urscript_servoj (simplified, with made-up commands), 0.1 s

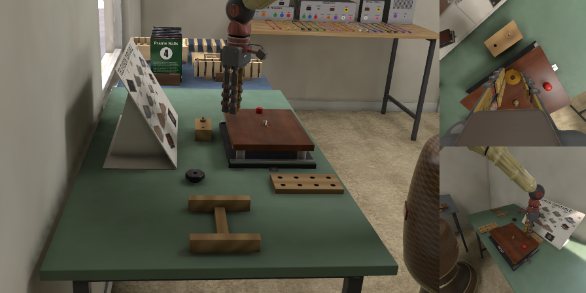R joints 13 34 19 72 0 53 0, 715 -160 112, 2 -1 -100, -22 -98 0, 38. Torso joints 184. Base. Camera 381 1252 577, 23 -89 -38, -96 -27 4
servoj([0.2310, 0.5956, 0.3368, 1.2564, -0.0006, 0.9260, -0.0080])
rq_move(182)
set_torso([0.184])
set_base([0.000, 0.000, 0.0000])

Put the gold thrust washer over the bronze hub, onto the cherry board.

servoj([0.2353, 0.4625, 0.3920, 1.4069, -0.0006, 0.8664, -0.0116])
rq_move(198)
set_base([0.000, 0.000, -0.0001])
